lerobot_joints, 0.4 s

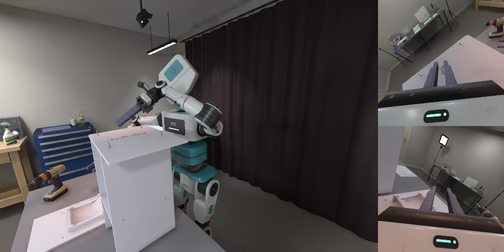R joints 76 78 -120 97 -107 -38 -14, 563 -351 230, 88 47 -7, 46 -82 33, 35. L joints 115 33 -69 115 -109 93 42, 508 70 574, 81 -18 -56, -43 -83 -35, 18. Torso joints 399. Base. Camera 768 771 703, -68 -70 -22, -71 71 -3
{"right_j1.pos": 76.1, "right_j2.pos": 77.9, "right_j3.pos": -119.7, "right_j4.pos": 96.7, "right_j5.pos": -107.1, "right_j6.pos": -38.4, "right_j7.pos": -14.1, "right_grip.pos": 27, "left_j1.pos": 114.8, "left_j2.pos": 33.2, "left_j3.pos": -69.0, "left_j4.pos": 114.6, "left_j5.pos": -109.3, "left_j6.pos": 92.6, "left_j7.pos": 42.5, "left_grip.pos": 14, "t1.pos": 399.5, "forward.pos": 0.0, "left.pos": 0.0, "turn_left.pos": 0.0}

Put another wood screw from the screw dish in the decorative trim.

{"right_j1.pos": 76.8, "right_j2.pos": 77.7, "right_j3.pos": -118.6, "right_j4.pos": 93.6, "right_j5.pos": -104.6, "right_j6.pos": -29.8, "right_j7.pos": -14.8, "right_grip.pos": 18, "left_j1.pos": 114.8, "left_j2.pos": 33.2, "left_j3.pos": -69.0, "left_j4.pos": 114.6, "left_j5.pos": -109.3, "left_j6.pos": 92.6, "left_j7.pos": 42.5, "left_grip.pos": 14, "t1.pos": 399.5, "forward.pos": 0.0, "left.pos": 0.0, "turn_left.pos": 0.0}
